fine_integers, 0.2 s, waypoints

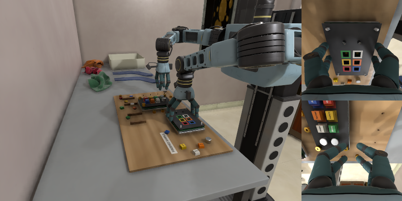R 383 -247 92, 0 0 -100, 1 -100 0, 22, tips 19 -19 131, 19 19 131, -19 19 131, -19 -19 131. L 377 9 42, 0 1 -100, -100 1 0, 104, tips 19 60 131, 19 -60 131, -19 -60 131, -19 60 131. Base. Camera 693 629 403, -25 -89 -39, -96 27 0
38252,-24692,9187,-31389,-79,-39,2177,1864,-1923,13106,1857,1874,13125,-1857,1881,13122,-1857,-1924,13137,37687,878,4229,-22053,22219,107,10429,1858,5999,13082,1857,-6050,13077,-1857,-6015,13095,-1857,6035,13092,0,0,0

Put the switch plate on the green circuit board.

38248,-24682,9191,-31308,-71,-113,2166,1864,-1928,13103,1857,1883,13120,-1857,1852,13117,-1857,-1934,13132,37687,876,4169,-22206,22180,-13,9548,1857,5899,13082,1857,-5951,13077,-1857,-5917,13094,-1857,5937,13091,33,-2,-4
